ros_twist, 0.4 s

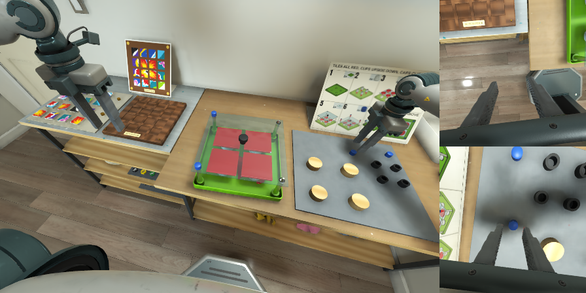R 668 -471 66, 0 0 -100, -100 0 0, 40. L 431 388 257, 0 0 -100, 0 -100 0, 60. Base. Camera 131 13 587, 63 11 -76, 17 -99 0

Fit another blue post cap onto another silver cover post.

right_twist: {linear: {x: -0.002, y: -0.001, z: -0.051}, angular: {x: 0.00, y: 0.00, z: -0.02}}
right_gripper: {position: 0.040}
left_twist: {linear: {x: 0.000, y: 0.000, z: 0.000}, angular: {x: 0.00, y: 0.00, z: 0.00}}
left_gripper: {position: 0.060}
cmd_vel: {linear: {x: 0.000, y: 0.000}, angular: {z: 0.000}}
